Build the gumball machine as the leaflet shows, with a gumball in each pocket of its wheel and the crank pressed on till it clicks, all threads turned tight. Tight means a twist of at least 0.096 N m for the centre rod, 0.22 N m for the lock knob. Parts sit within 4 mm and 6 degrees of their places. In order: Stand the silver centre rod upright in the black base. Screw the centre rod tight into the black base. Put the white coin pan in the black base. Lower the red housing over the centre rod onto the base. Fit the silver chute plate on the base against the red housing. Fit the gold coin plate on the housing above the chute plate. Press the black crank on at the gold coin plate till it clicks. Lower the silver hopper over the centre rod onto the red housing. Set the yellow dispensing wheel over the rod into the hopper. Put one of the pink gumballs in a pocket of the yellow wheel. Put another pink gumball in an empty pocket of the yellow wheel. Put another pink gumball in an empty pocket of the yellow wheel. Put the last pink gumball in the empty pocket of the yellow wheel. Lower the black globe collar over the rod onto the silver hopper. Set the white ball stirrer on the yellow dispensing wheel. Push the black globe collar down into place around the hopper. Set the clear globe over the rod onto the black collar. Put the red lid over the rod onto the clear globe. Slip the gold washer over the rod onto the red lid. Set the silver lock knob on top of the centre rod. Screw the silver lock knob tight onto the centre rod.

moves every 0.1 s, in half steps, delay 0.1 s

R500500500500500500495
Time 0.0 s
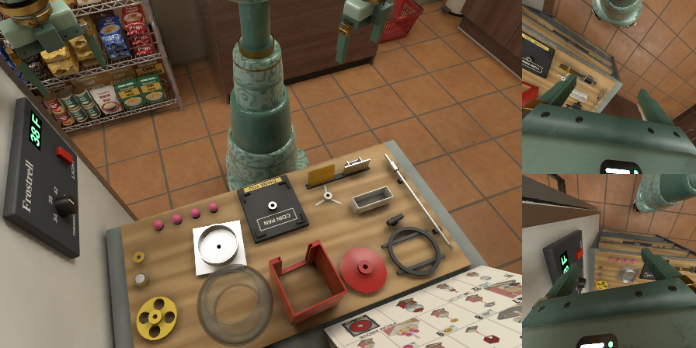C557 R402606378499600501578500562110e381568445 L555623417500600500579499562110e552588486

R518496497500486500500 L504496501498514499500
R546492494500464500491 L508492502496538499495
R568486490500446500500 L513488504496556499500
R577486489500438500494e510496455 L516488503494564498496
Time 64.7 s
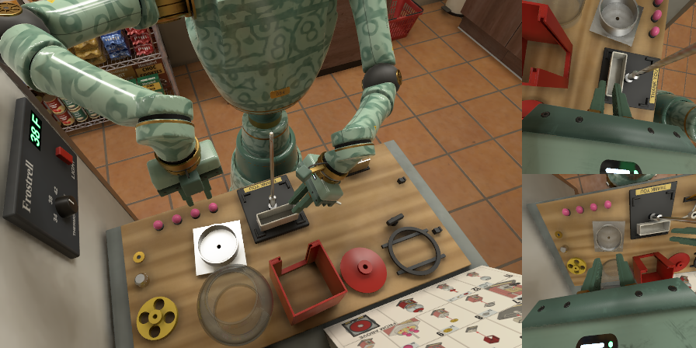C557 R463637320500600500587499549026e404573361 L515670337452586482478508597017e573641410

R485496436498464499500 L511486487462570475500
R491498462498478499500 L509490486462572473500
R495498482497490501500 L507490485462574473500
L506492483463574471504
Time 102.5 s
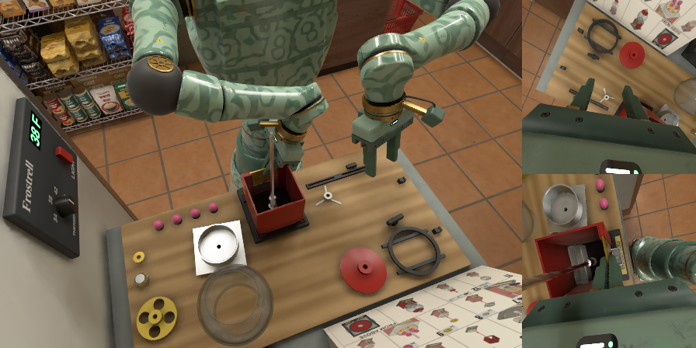C557 R497668360460591485466500594003e455587350 L557636341519595475420500441051e600592403

R500502500
R499506502
R499508502
R499508502
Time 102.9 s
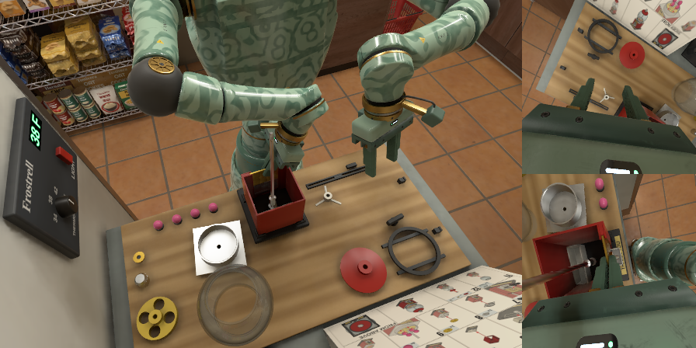C557 R497669360460591486466500594003e455588350 L557636341519595475420500441051e600592403

R499498502
hold
hold
hold
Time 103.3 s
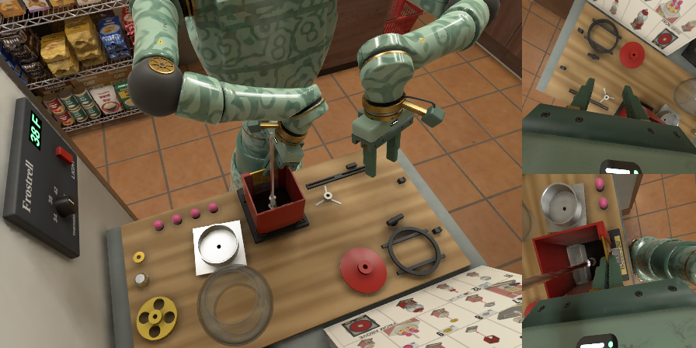C557 R497669360460591486466499594003e455588350 L557636341519595475420500441051e600592403

hold
hold
R500500500500500500515 L512522502508482507497
R500494500 L522544503516462516493
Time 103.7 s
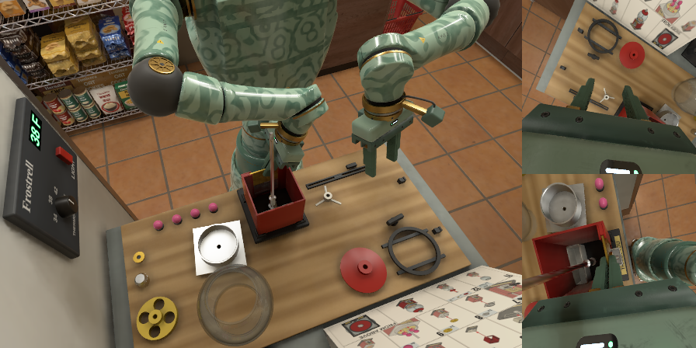C557 R497669360460591486466500594005e455588350 L558638341518596477422500437048e600592403

R508470502 L530558503520452521500
R517444507 L531562502521448526496
R524424510 L531564502519446527500
R522414511 L530562499516446528497
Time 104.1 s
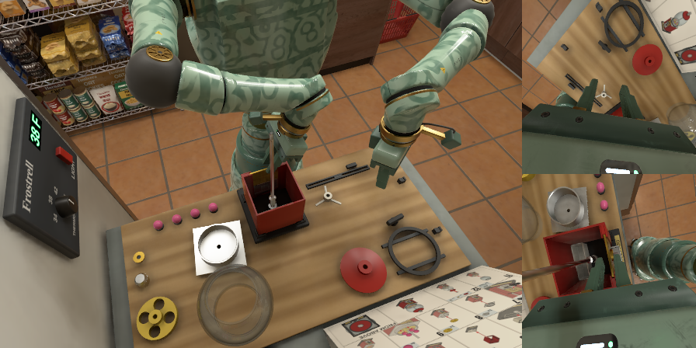C557 R500659361460591486466500594018e457580351 L564651341506600497450500413040e601598403

R506402508500494500500 L530562499513446531500
R484394503500490500500 L528562497509446532496
R464392495500486500500e447428514 L527562494506446533500
R447396489500486500500e430438515 L527560494502446532500
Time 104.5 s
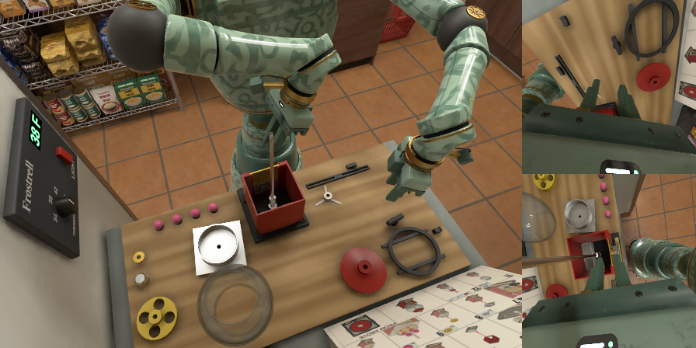C557 R498638361462591483460500592018e452564354 L570664340482598502487500401033e604607407

R433406474499484502500 L528560492500446534500
R427416458499484502500 L528558490496446532500
R426428443499484502500 L529560488492446531500
R426436430500486500500 L530556486490450530500
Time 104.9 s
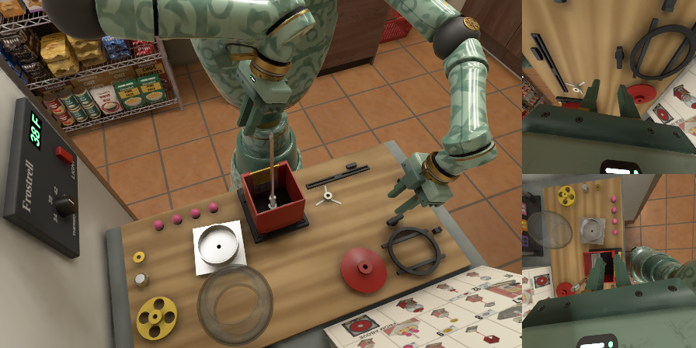C557 R484620353464591479450501587018e432556358 L576677338461591489526500403033e608617415

R426442422499486502500 L525544489490460524500
R430446418499486502500 L515528492493472517500
R432450417499486502500 L508514496496484507500
R437456423499486502500
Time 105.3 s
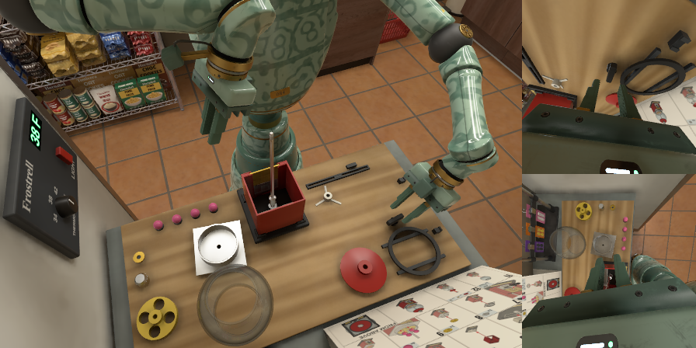C557 R469608337466591476442500581018e416557361 L580684336453585476547500412033e610624421

R452468440499490502500e464504514
R470480463497494501500e480502508
R487490483
R496496494
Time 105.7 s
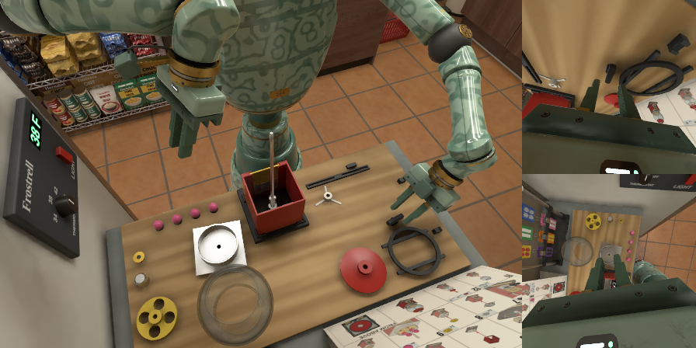C557 R462603328467591473437500578018e411558363 L580684336454585475547500412033e610624421

R498500499500500500500
hold
hold
hold
L494516500
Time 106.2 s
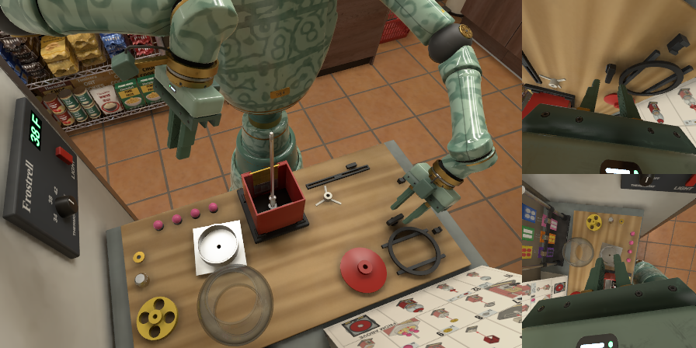C557 R462604328467591474437500578018e411558363 L580684336454585475547500412033e610624421

L488532498500502500500
L486532498
L490520497
hold
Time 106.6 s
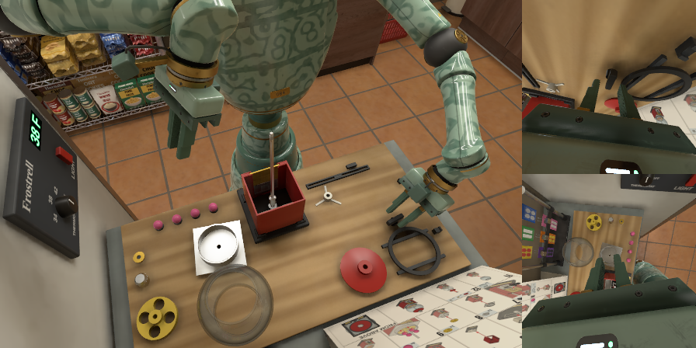C557 R462604328467591474437500578018e411558363 L578690336453585476546500411033e607626420

L497504501
hold
L499500502500500500467
hold
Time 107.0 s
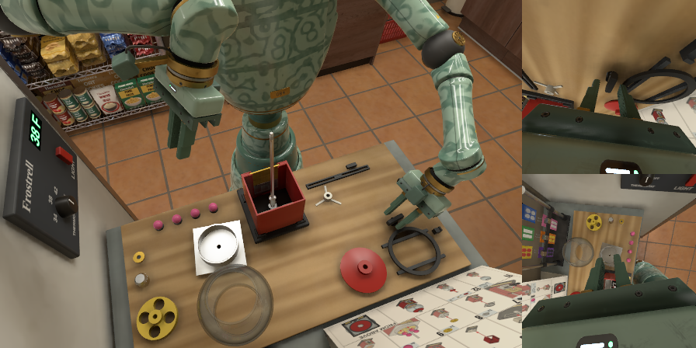C557 R462604328467591474437500578018e411558363 L578690336453585476546500411016e607627420

hold
L500498500
hold
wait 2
L499468502
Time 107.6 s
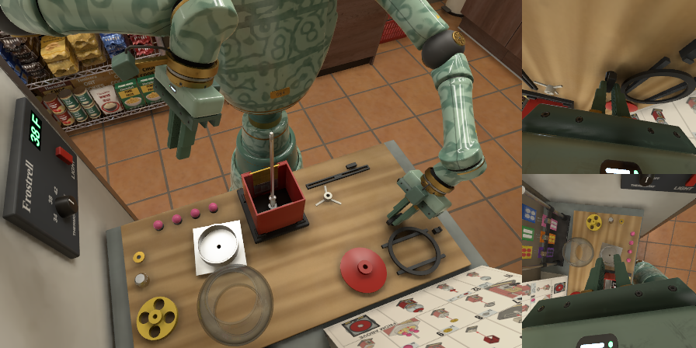C557 R462604328467591474437500578018e411558363 L578690336453585476546500411011e607627420

L499436502
L502414501
L500416500
L500430500e519464500
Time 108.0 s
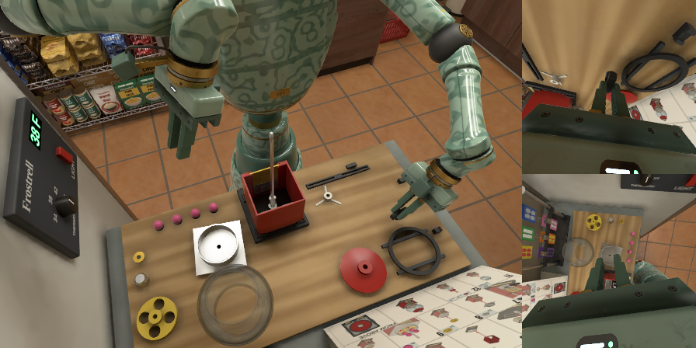C557 R462604328467591474437500578018e411558363 L578677336454585475547500411011e612620421

L499452502e515472500
L501476503
hold
hold
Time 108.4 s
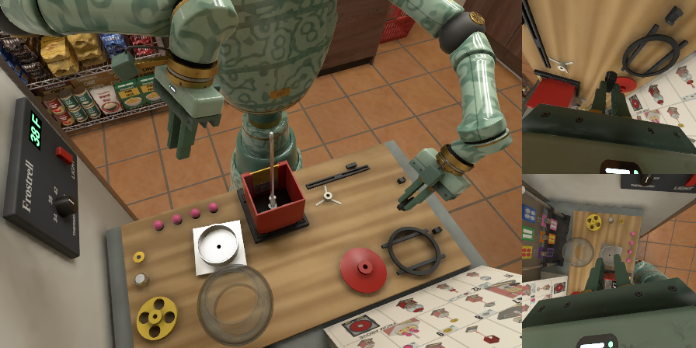C557 R462604328467591474437500578018e411559363 L578669336453585476546500411011e614617421

hold
R500498500 L498498499
R499488502e502478507 L498488499e495500503
R499472502e502452513 L500470500e488494505
R499454504e503436518 L499454502498500499500e486482506
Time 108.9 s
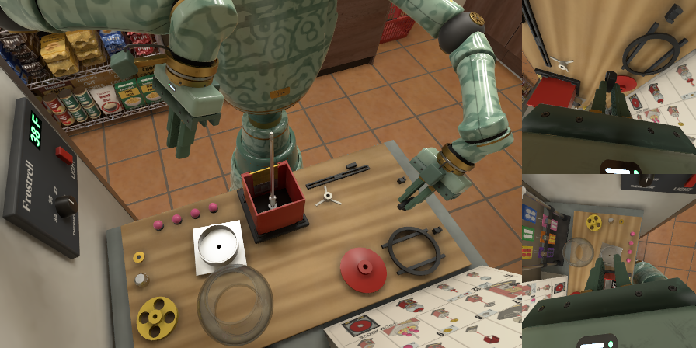C557 R462601328467591474437500578018e411554365 L578666336453585476546500411011e612616421

R499444504e505432518 L499446502e486472504
R499450502e504438514 L499450502e489468503
R502456501e503446509 L500456500e487468500
R501458498e504448508 L501458498e487468500
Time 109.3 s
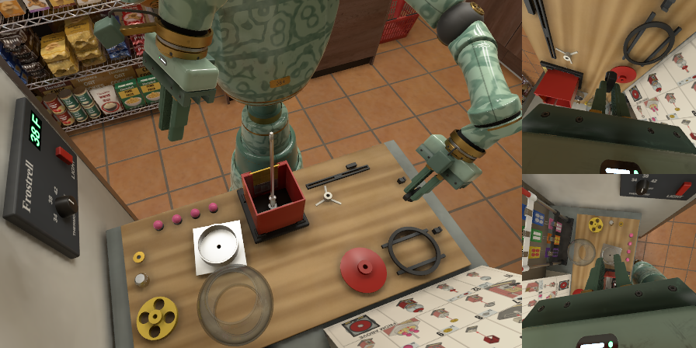C557 R462590328467591474437500578018e412541368 L578655336454585475546499411011e610610422

R500458500e504450508 L499460502e487470500
R500468500e503454505 L499468502e485474501
R500484500e501470503 Le485486500
hold
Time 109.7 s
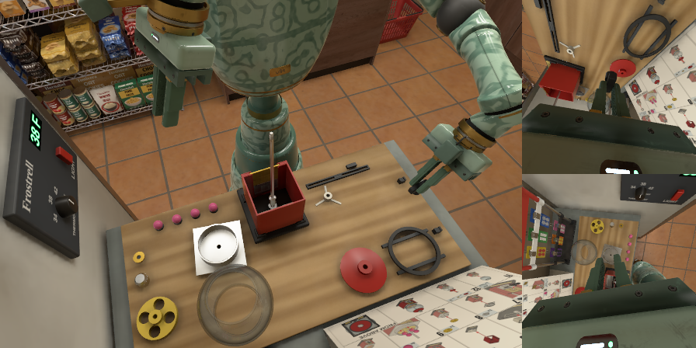C557 R462584328467591474438500578018e412532369 L578649336453585475546499411011e607605422

R500500500
hold
hold
hold
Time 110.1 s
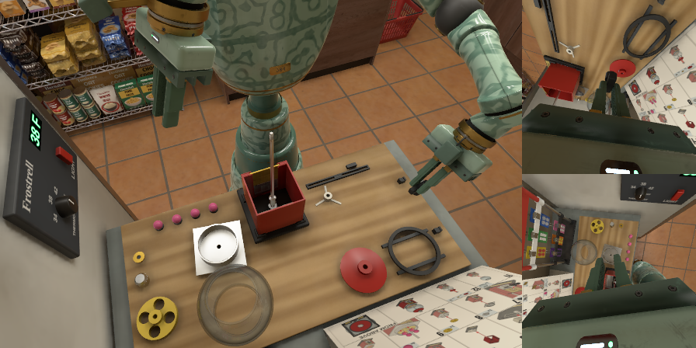C557 R462584328467591474437500578018e412532369 L578650336454585475546499411011e607605422

B492500500
B477500500
B461500500
B451500500
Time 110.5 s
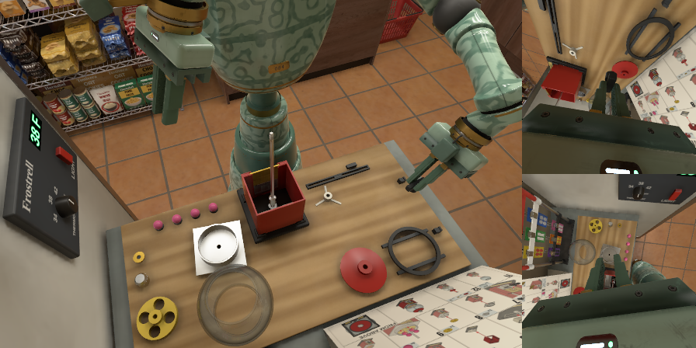C557 R460585334467591474438499578018e410532376 L576650342453585476546500411011e604605429

B449500500
B454500500
B467500500
B484500500
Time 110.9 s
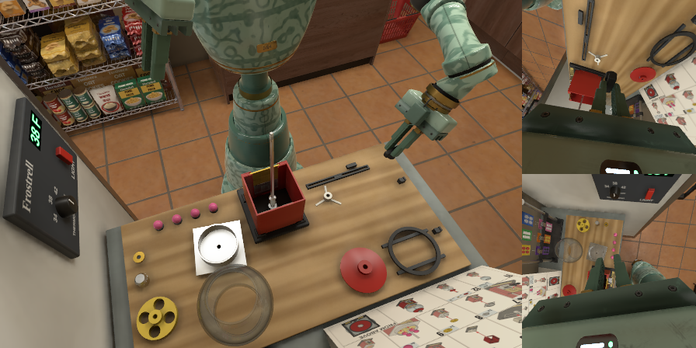C557 R453584355467591473437501578018e403532394 L569649362454585475546499411011e598605447

hold
hold
L501500498502500501500
hold
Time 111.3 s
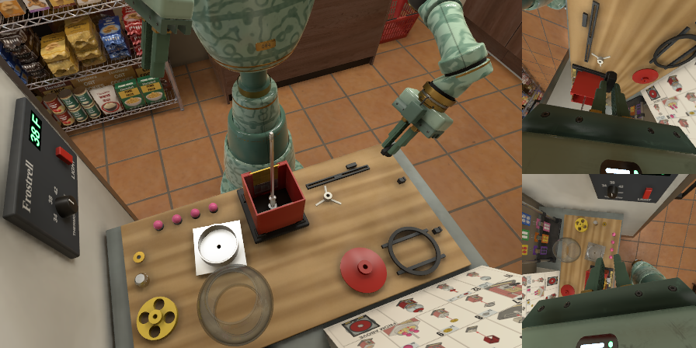C557 R453584354467591474437500578018e403532395 L569650362453585476546500411011e597605448

L498496506
hold
hold
hold
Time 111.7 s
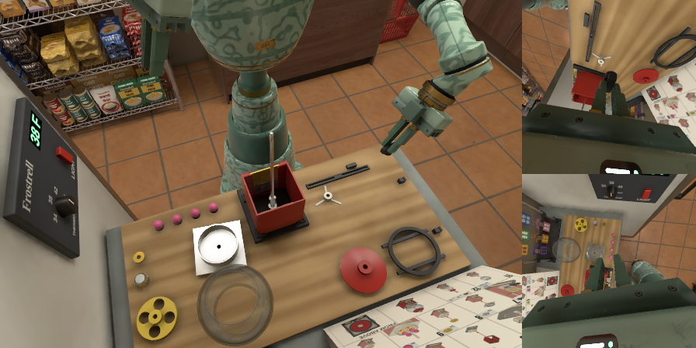C557 R453584354467591474437500578018e403532395 L569649362453585476546500411011e597605448

hold
hold
R509516499505522491500 L488506511512508483500
R521532494510544482500 L479516520522516463500
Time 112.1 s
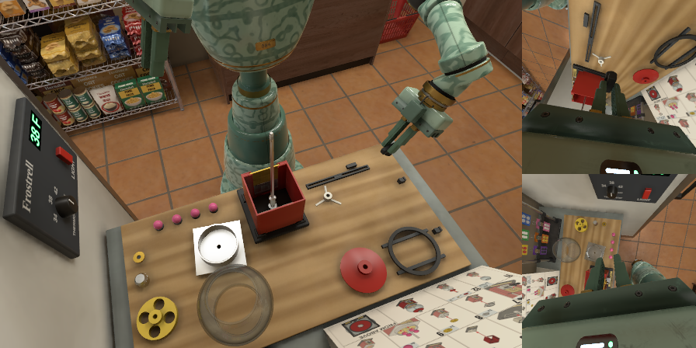C557 R454586354468592479446501584018e404532394 L567650364459589482543501410011e597604447

R528544490512558476500 L473520525525520449500
R529548488510564474503 L472520527522520444500
R530546491509564473500 L471516524513520439500
R532544491504566474500 L470516522501520437500
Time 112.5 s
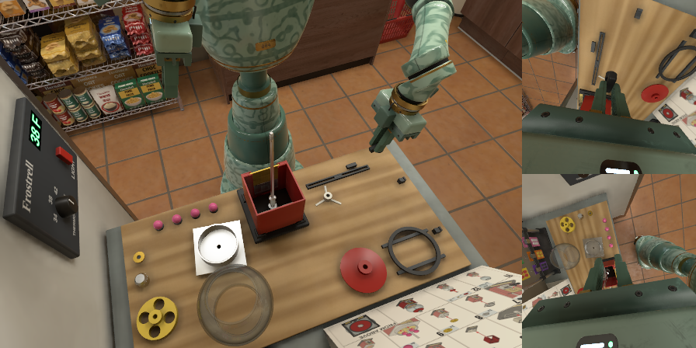C557 R461596352480598497488500599021e409535391 L562655369498600497530497405011e590599438

R533546488502566475500 L469516519486520439500
R533546483497566476500 L467514517476520444500
R533546483497566478500 L464512514465520451500
R533546483493568481500e498530487 L461512511457522459500
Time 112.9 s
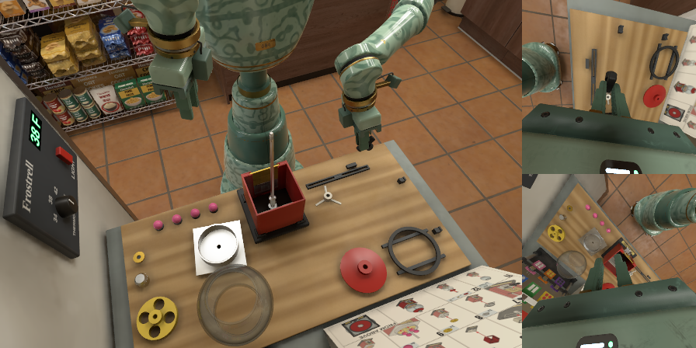C557 R467605349494600501530500595021e410539388 L556657371531593479513474404011e586601436

R533548481492568485500e502530486 L457512509450524467500
R531548481494568487503e509528486 L453510508445526476500
R531548481494570492500e519520487 L451508509441528487500
R530548480496570494500e528518486 L446508510439528495500
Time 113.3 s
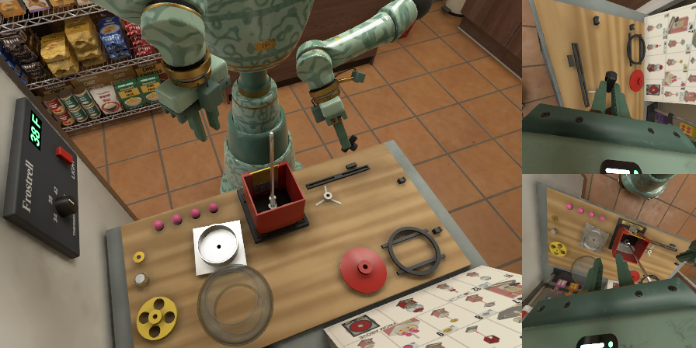C557 R473615345503600497572500569024e412545385 L546660373539570441489439421011e586608440

R529548482498570499500e533526483 L442508511440530504500
R529548482500570500500e537530483 L437508511443532509500
R526550483504570501500e543532482 L432510514444534516500
R526550483508570501500e545538483 L424512515447536521500
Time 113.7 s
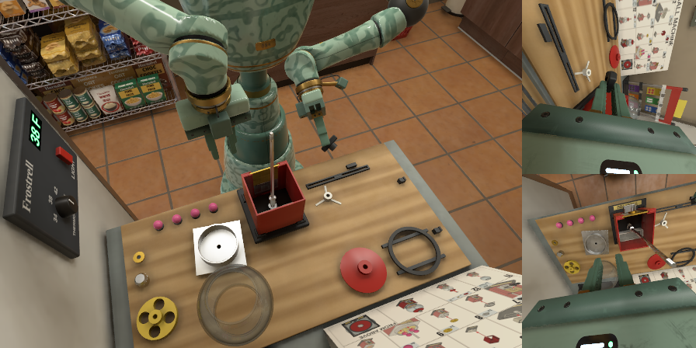C557 R479626341501600496597500525024e420551381 L533662375520540411480412456011e586614445

R528550486513570500500e549542484 L412516518452538526500
R528548486515568499500e544548487 L402518519455538528500
R530548486518568495500e542554488 L391522513464536526500
R530548486519566493500e537562491 L384526502472530522500e459518495
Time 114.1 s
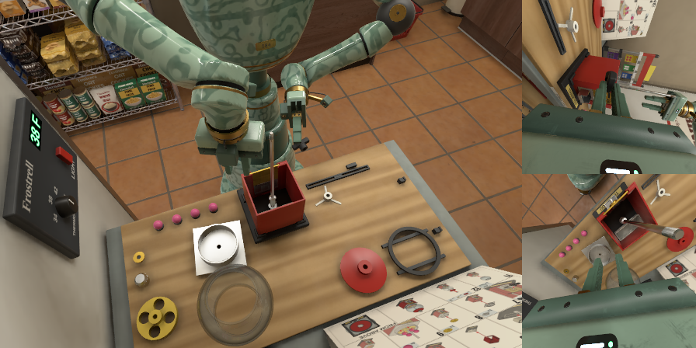C557 R485636338502600507597500475024e430561378 L513666379489511401491401490011e578621445

R529550488522566490500e533564496 L387528485482520517500e408538487
R530548486521564488500e524566497 L400524470488510511500e399528486
R534546486520566483500e516566503 L426514470494506506500
R531550487519564479500e505570504 L455508477
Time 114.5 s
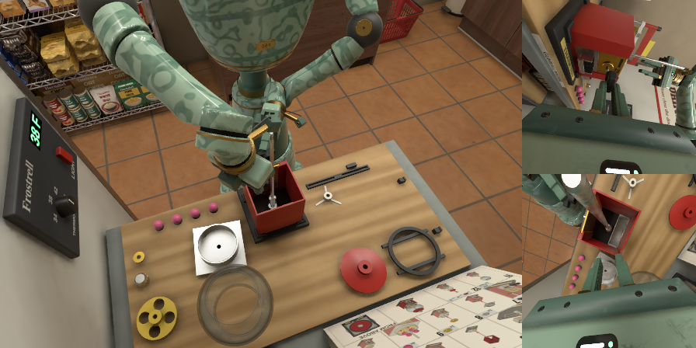C557 R492646335517597518575500433024e436575378 L493671375478500403500400500011e560627443

R534548486518564476500e498566506 L481502488
R534548486516562476500
R528538486511550478500 L503500499
R518526489507534483500
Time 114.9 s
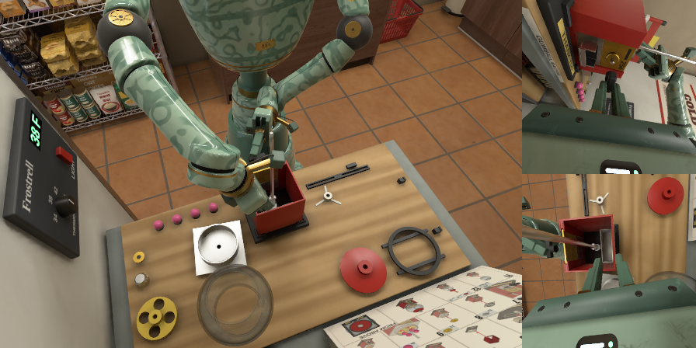C557 R499657332541589517537500407024e436586379 L490672373478500403500400500011e557627443

R508510494503518490500
R503502497
R500498500498500499500
hold
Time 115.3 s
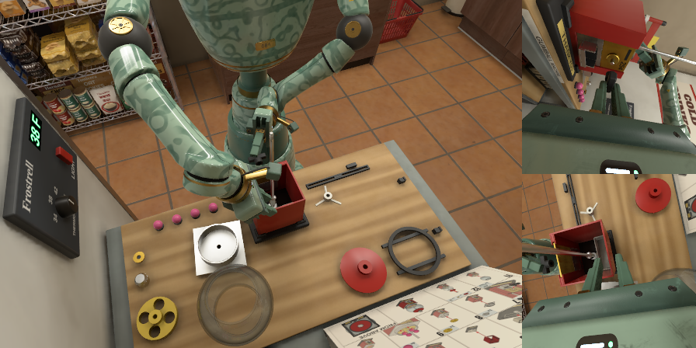C557 R499658331545588516533500405024e435588379 L490672373478500403500400500011e557627443

hold
hold
hold
R507522504
R514546509
